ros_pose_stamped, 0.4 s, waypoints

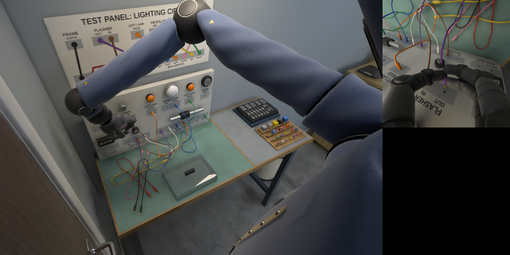R 882 13 197, 36 -43 -82, 13 90 -41, 0, tips 0 -13 159, 15 4 161, -15 11 161. Base. Camera 110 247 912, 57 -47 -68, -62 -79 3
pose: {position: {x: 0.8819, y: 0.0131, z: 0.1973}, orientation: {x: 0.024, y: 0.955, z: -0.221, w: 0.196}}
gripper: {position: 0.0000}
thumb: {thumb_x: 0.0000, thumb_y: -0.0129, thumb_z: 0.1593}
index: {index_x: 0.0152, index_y: 0.0039, index_z: 0.1606}
middle: {middle_x: -0.0152, middle_y: 0.0105, middle_z: 0.1606}
base: {forward: 0.0000, left: 0.0000, turn_left: 0.000}

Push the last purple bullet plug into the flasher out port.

pose: {position: {x: 0.8843, y: 0.0134, z: 0.1985}, orientation: {x: 0.024, y: 0.955, z: -0.222, w: 0.196}}
thumb: {thumb_x: 0.0000, thumb_y: 0.0001, thumb_z: 0.1513}
index: {index_x: 0.0152, index_y: -0.0069, index_z: 0.1536}
middle: {middle_x: -0.0152, middle_y: -0.0009, middle_z: 0.1542}
base: {forward: 0.0001, left: 0.0000, turn_left: -0.001}
